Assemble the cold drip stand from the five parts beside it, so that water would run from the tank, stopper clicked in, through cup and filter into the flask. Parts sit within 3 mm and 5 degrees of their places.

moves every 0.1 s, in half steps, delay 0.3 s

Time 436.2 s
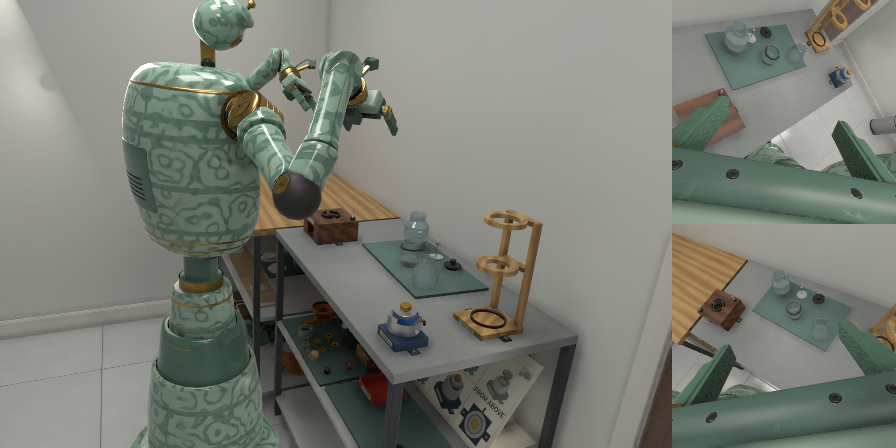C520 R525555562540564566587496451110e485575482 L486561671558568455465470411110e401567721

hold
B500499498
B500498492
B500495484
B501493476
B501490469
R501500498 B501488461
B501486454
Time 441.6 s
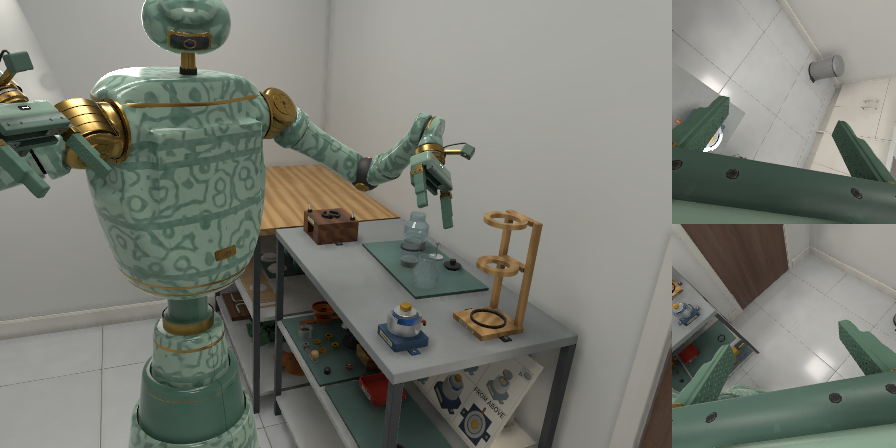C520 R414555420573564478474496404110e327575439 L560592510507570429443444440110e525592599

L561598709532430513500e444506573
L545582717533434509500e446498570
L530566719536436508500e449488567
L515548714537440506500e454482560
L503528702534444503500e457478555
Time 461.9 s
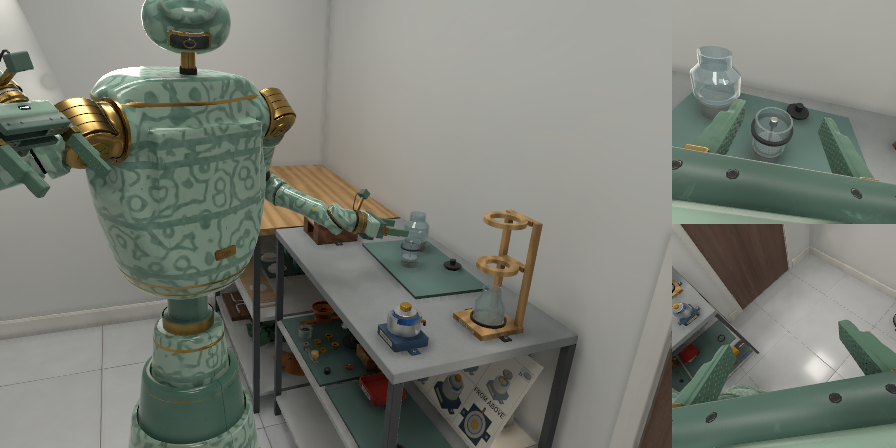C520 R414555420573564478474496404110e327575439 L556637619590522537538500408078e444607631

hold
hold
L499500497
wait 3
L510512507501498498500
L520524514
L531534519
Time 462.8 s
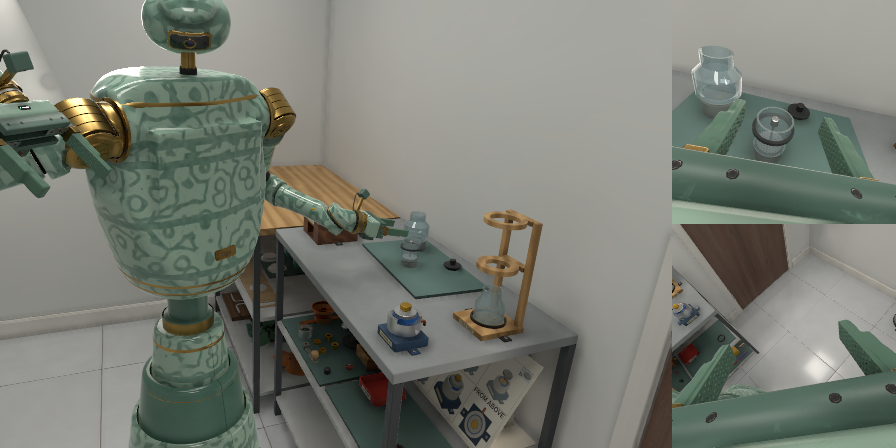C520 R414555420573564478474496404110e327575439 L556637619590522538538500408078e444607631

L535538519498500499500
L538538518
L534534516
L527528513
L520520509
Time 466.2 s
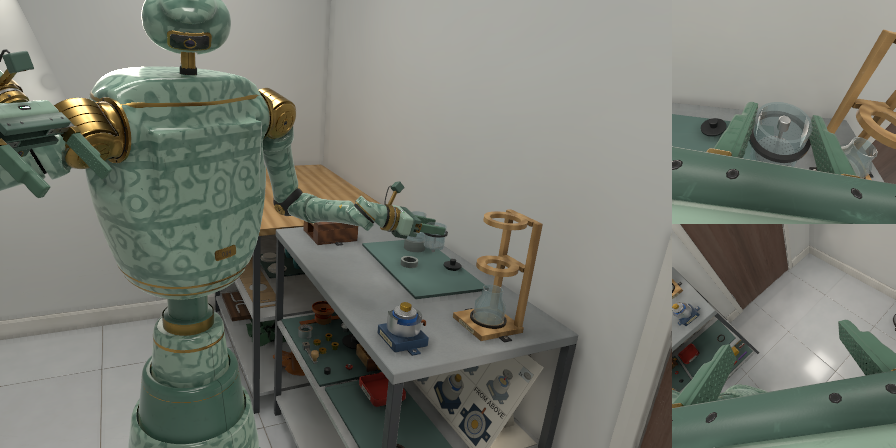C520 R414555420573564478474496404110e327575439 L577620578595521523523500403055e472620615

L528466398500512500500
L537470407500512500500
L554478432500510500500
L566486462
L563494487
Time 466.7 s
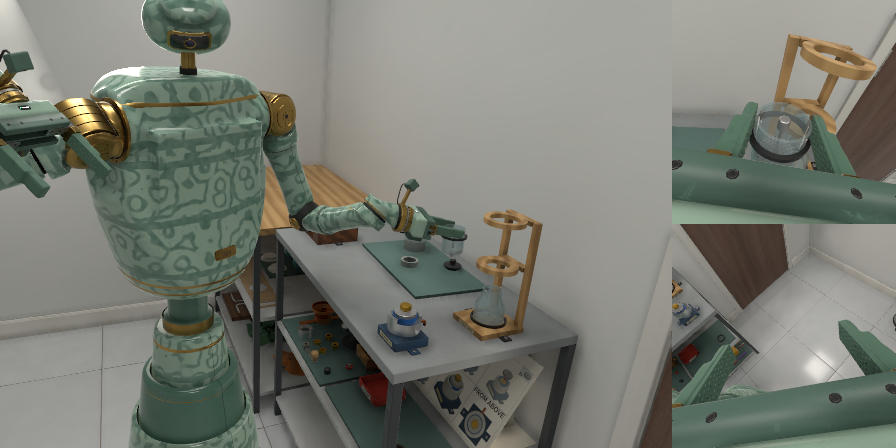C520 R414555420573564478474496404110e327575439 L583611549597520513513500401055e486624595

L548498500
L526500506
hold
hold
hold
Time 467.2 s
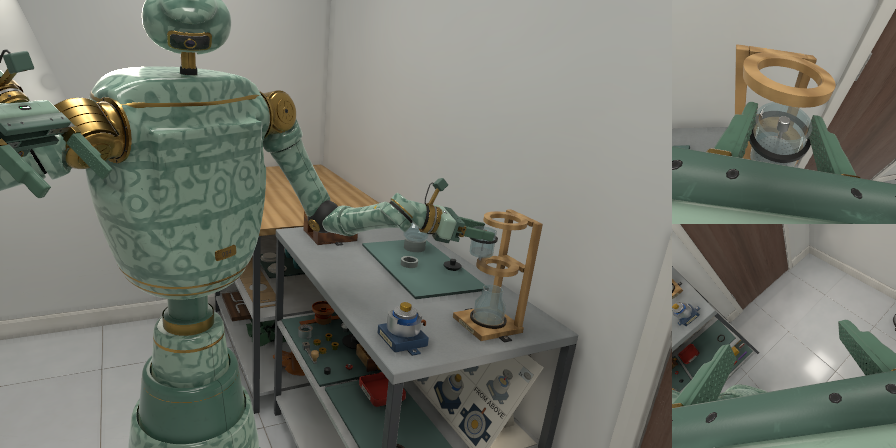C520 R414555420573564478474496404110e327575439 L597608539597521509509500400055e498620586

hold
L500498500
L508500502
L525506503
L540514505
L547518504
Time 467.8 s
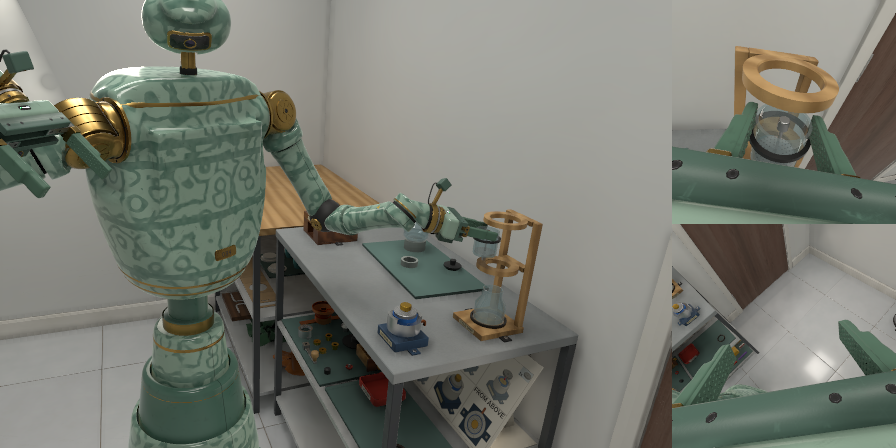C520 R414555420573564478474496404110e327575439 L598608539597521509509500400055e499619587

L536522503500502500500
L517522501
L502524501
L499528502
L500534500
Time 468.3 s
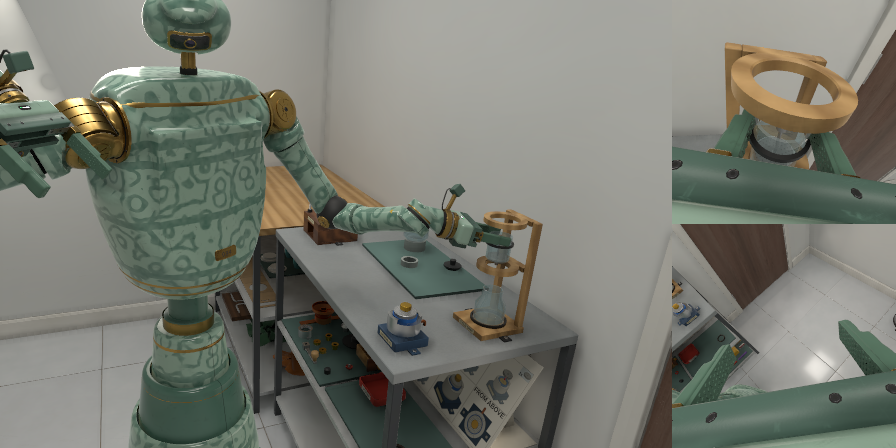C520 R414555420573564478474496404110e327575439 L608612540597520509509500400055e504616586

L500540500
L500536500
L498528499
L498516499
L499506502
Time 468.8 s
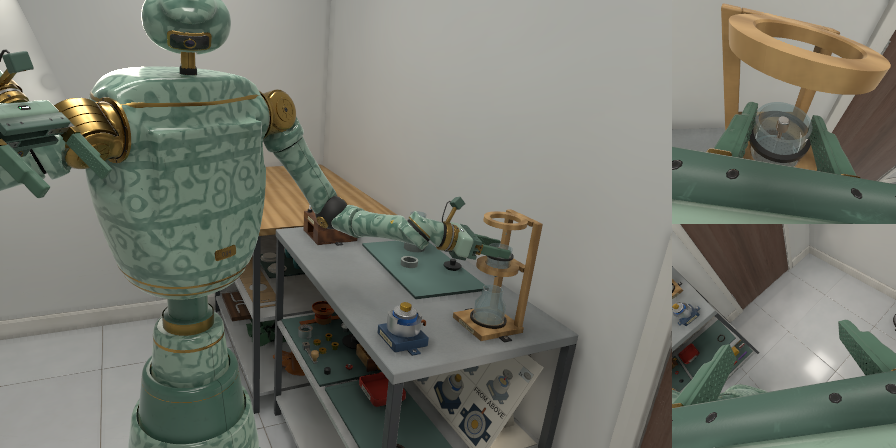C520 R414555420573564478474496404110e327575439 L608620540598521508509499400055e503617587

hold
hold
L499502502500500500525
hold
hold
hold
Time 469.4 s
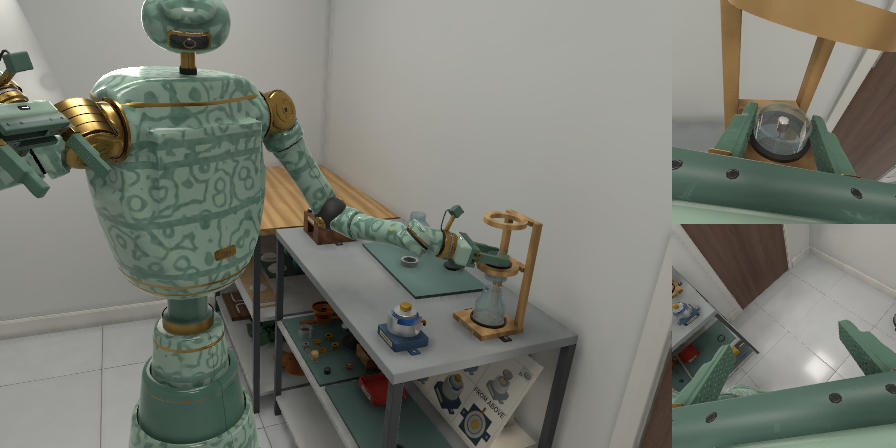C520 R414555420573564478474496404110e327575439 L608624540598520508508499400055e502617586

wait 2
L489498499
L468494498
L443490500499500502500
L419484509498498504500
L420482535497494507500
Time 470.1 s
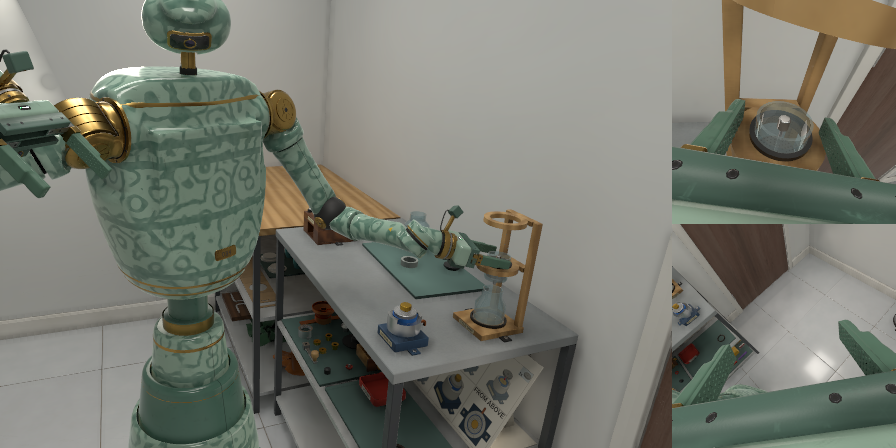C520 R414555420573564478474496404110e327575439 L607624540598520508509499400080e502618587

L444484573494488513500
L468488602493486519500
L480496614493484521500
L482502615493484521500
L480504614493484521500
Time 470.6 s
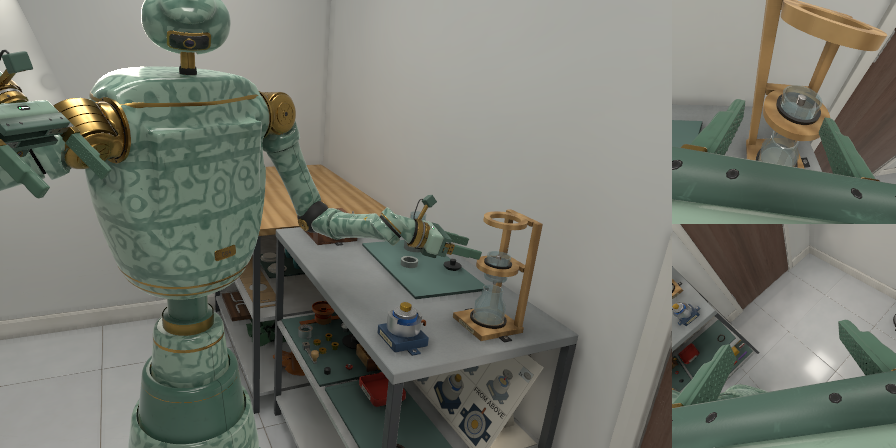C520 R414555420573564478474496404110e327575439 L590621548596526511512498401080e490623594

L479506616493484521500
L479506616493484521500
L479508616493484521500
L480508614493484521500
L480508614493484521500
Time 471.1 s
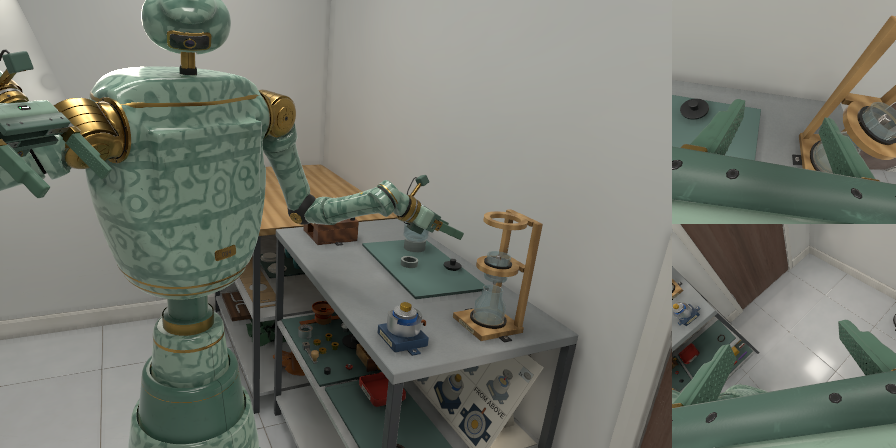C520 R414555420573564478474496404110e327575439 L585621577587545520526494403080e482621607

L478508613493484521500
L477508615494486522500e486486529
L478508613494486522500
L478508613493484521500
L476506613493484521500
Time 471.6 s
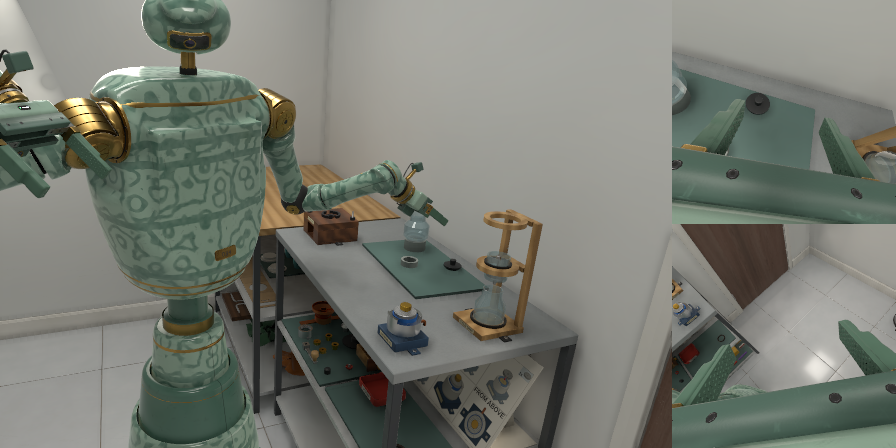C520 R414555420573564478474496404110e327575439 L579624607574562527539493408080e476617618

L476506613493484521500
L477506611493484519500e508478526
L479506607493486519500e511478523
L480506601495488520500e515476525
L481504584497488516500
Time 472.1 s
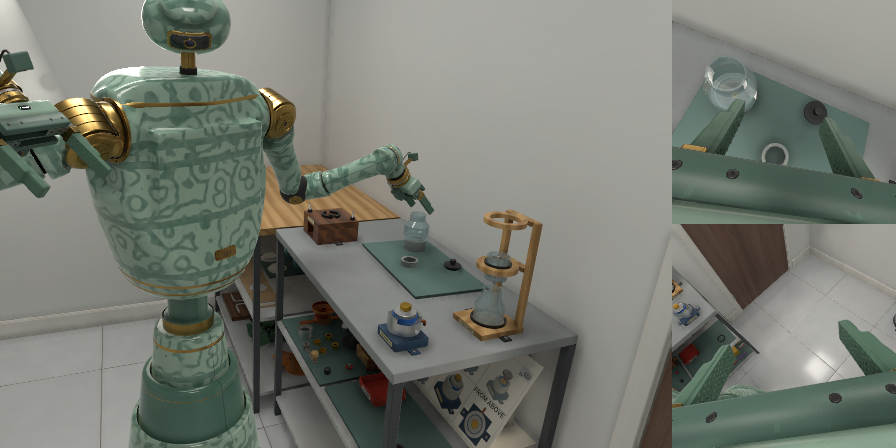C520 R414555420573564478474496404110e327575439 L573626637557576530552495414080e475612626

L486502564497490512500
L490500540498494508500
hold
L498500504
L500500500
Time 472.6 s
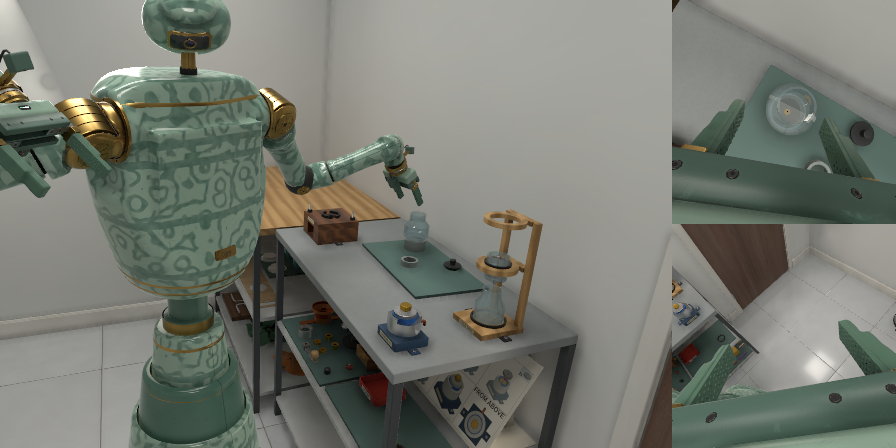C520 R414555420573564478474496404110e327575439 L568627660542585531561499421080e478606632

hold
L505502494
L513506482498504499500
L523518475498508499500
L530534474498508499500
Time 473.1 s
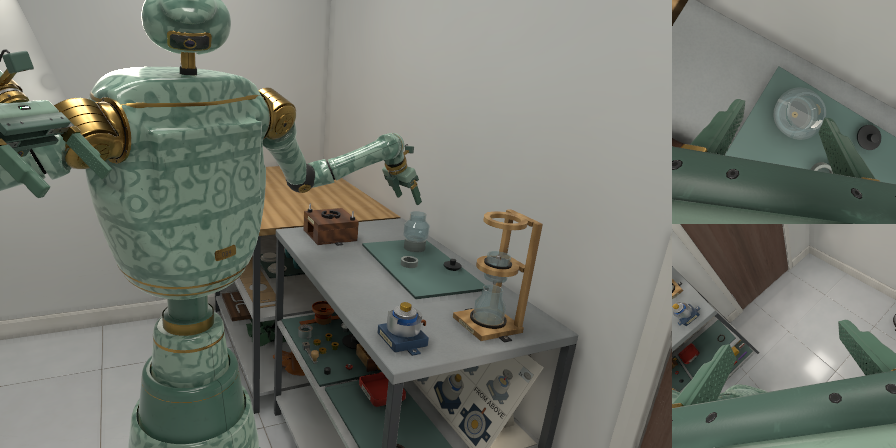C520 R414555420573564478474496404110e327575439 L567628662540586531561500421080e478606633

L530544483500506500500
L523546498
L516542508
L511532510
L508520506e505504494
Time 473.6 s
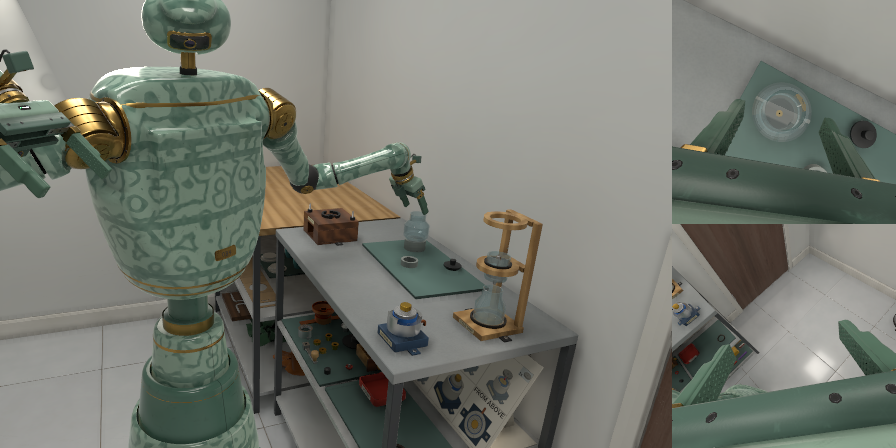C520 R414555420573564478474496404110e327575439 L574635657542586529557499418080e481606631

Le503506493
hold
hold
hold
hold
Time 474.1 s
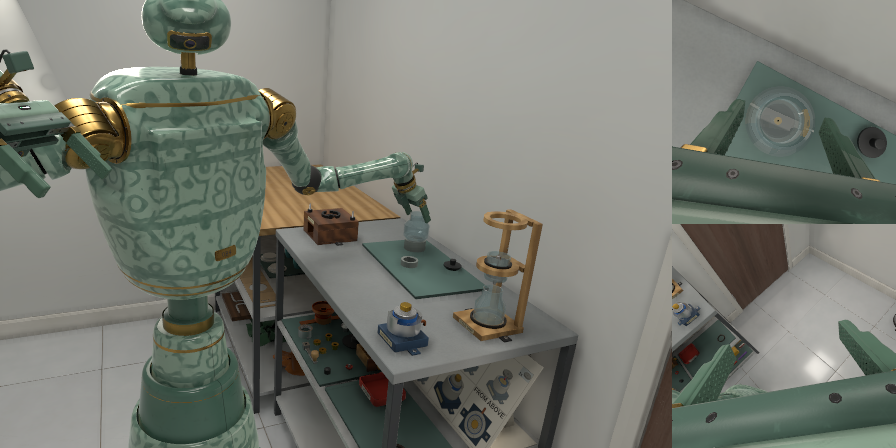C520 R414555420573564478474496404110e327575439 L576642659542586528557499418080e483606630

L500500500500500500460
L500500500500500500460
L500500500500500500460
L500500500500500500460
L500498500500500500490
L500498500500500500490
L500498500500500500490
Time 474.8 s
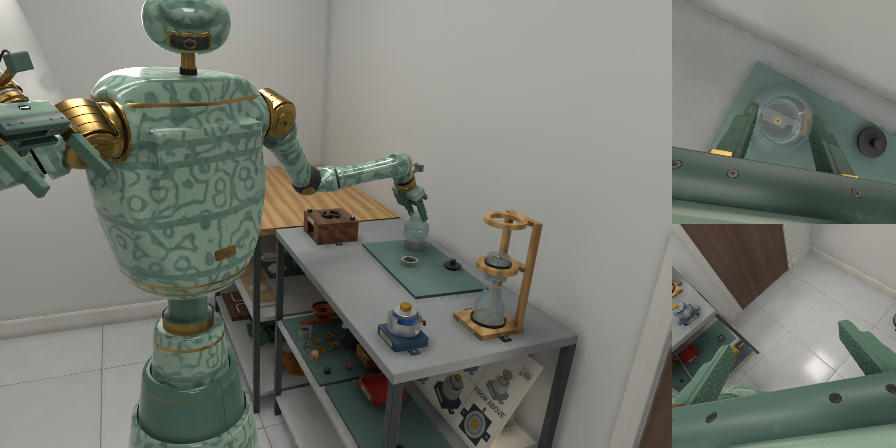C520 R414555420573564478474496404110e327575439 L576642659542586528557499418053e483607630

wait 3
L500488500
L500466500
L499440497
L501416494
L502412481500504500500
L506422459500510500500
L508442440500516500500
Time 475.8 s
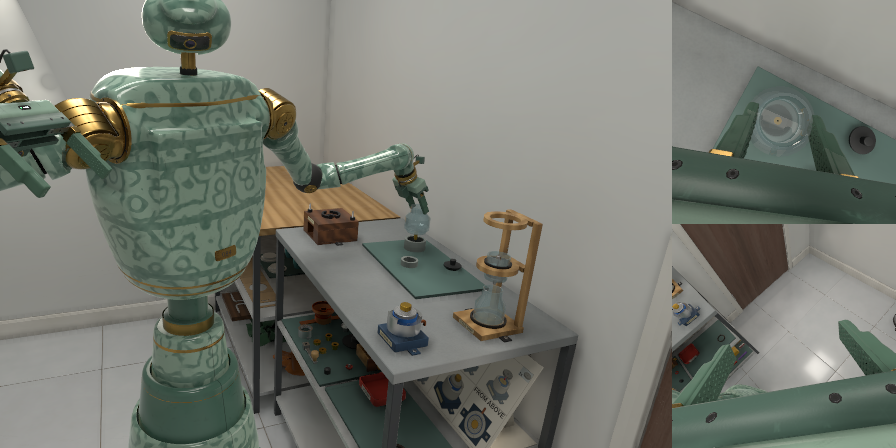C520 R414555420573564478474496404110e327575439 L576633658542586528557499418053e484605631

L509456429499518502500e519496493
L510464425497518501500
L510464425498518499500
L509464425500518500500
L509466425499518502500
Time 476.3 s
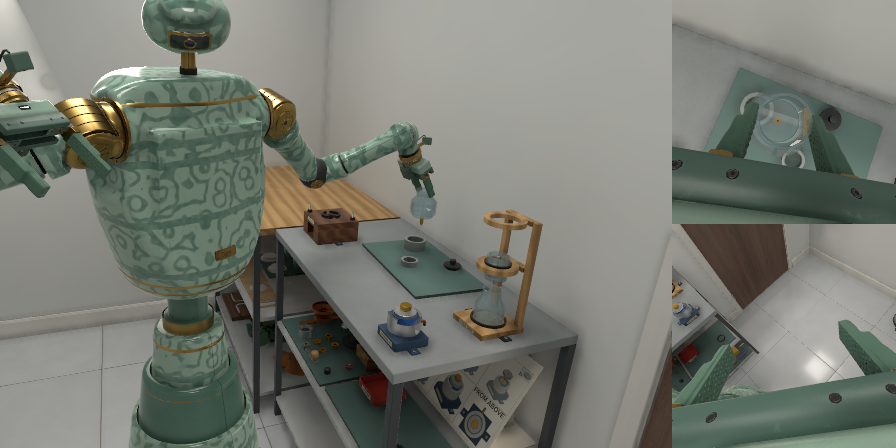C520 R414555420573564478474496404110e327575439 L578616645545586524547499412053e488602633

L510466425499518502500
L509466425500518500500
L509464425498518499500
L509464425498520499500
L508464426500520500500
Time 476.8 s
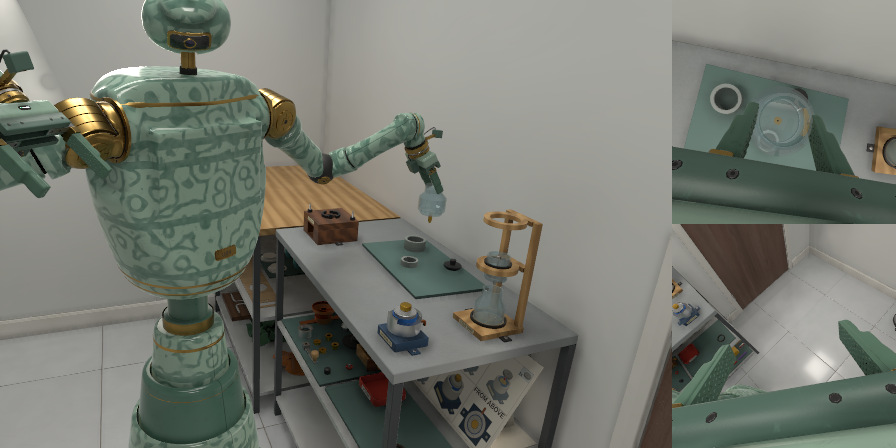C520 R414555420573564478474496404110e327575439 L581607626548586516533500406053e494598633

L508464426500518500500
L509466425497518501500e538462498
L509466425497518501500
L510464425500518500500
L510462425500520500500
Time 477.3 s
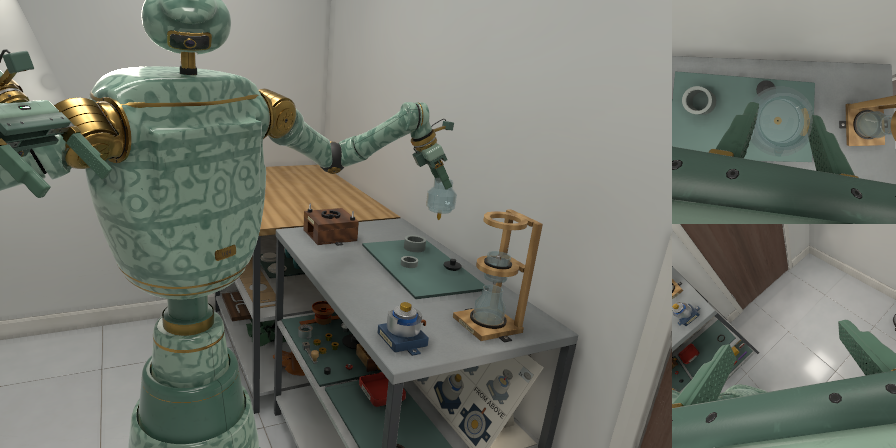C520 R414555420573564478474496404110e327575439 L583598606550586508517500401053e502589634

L508464426498520499500
L509464425498518499500
L509464425498518499500e535430492
L509464429497518501500e536450479
L509464429497518501500e538494460
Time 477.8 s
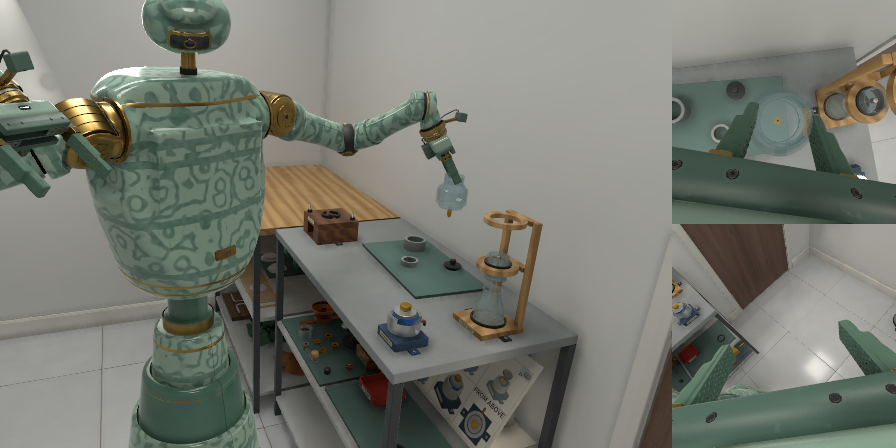C520 R414555420573564478474496404110e327575439 L585588587551586500500500400053e512575634

L510464425498518499500
L509462423498518499500
L509462423498518499500
L509462425499518497500
L508464426501518498500
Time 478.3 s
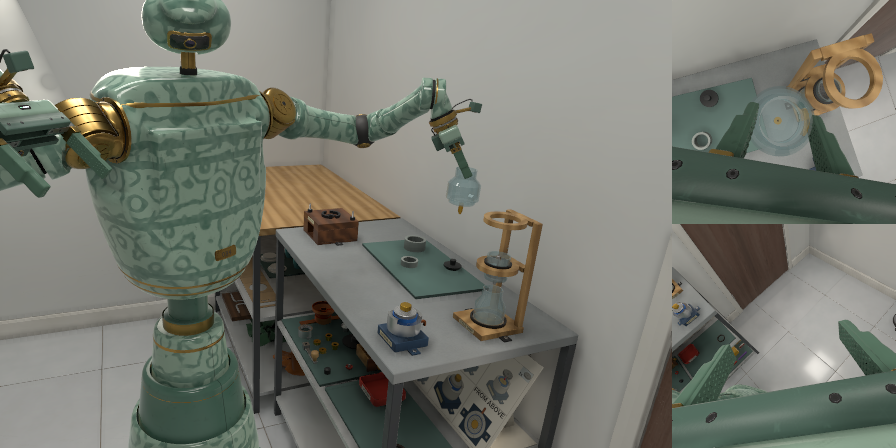C520 R414555420573564478474496404110e327575439 L588579567550586491484499401053e522567625

L505468436500516500500
L504474449498512499500
L502482468498508499500
hold
L501498498
